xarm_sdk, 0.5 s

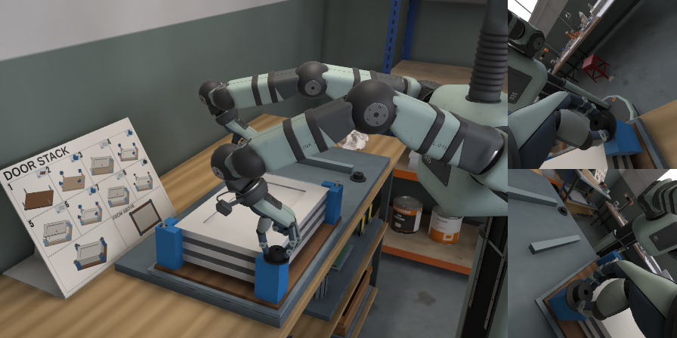R 521 -334 161, 1 -1 -100, -94 33 -2, 26, tips 11 18 105, 20 57 105, 6 56 104, -8 36 47. L 488 137 159, -1 0 -100, 98 -18 -1, 25, tips 12 -20 104, 20 -58 105, 6 -58 105, -8 -36 47. Base. Camera 614 996 716, -8 -91 -41, -100 7 3
right.set_servo_cartesian([520.9, -333.7, 161.0, -179.0, -0.5, -109.1])
right.set_gripper_position(276)
right.move_thumb(11.3, 17.5, 104.6)
right.move_index(19.9, 56.5, 105.1)
right.move_middle(5.5, 56.0, 104.2)
right.move_ring(-8.2, 35.8, 46.8)
left.set_servo_cartesian([487.7, 136.7, 159.2, -179.6, -0.1, 79.7])
left.set_gripper_position(267)
left.move_thumb(12.4, -19.9, 104.4)
left.move_index(19.7, -57.7, 105.1)
left.move_middle(5.6, -58.1, 105.4)
left.move_ring(-8.3, -35.7, 47.1)
base.move(0.0, 0.0, 0.0)

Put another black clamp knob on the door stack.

right.set_servo_cartesian([519.8, -332.4, 163.6, -179.3, -0.3, -101.2])
right.set_gripper_position(300)
right.move_thumb(13.9, 17.1, 104.5)
right.move_index(20.1, 58.1, 105.1)
right.move_middle(5.5, 58.3, 104.3)
right.move_ring(-8.2, 35.8, 46.9)
left.set_servo_cartesian([486.7, 139.1, 159.0, -179.5, -0.2, 91.1])
left.set_gripper_position(297)
left.move_thumb(12.2, -17.8, 104.6)
left.move_index(19.7, -58.6, 105.1)
left.move_middle(5.5, -59.5, 105.2)
left.move_ring(-8.2, -35.0, 47.8)
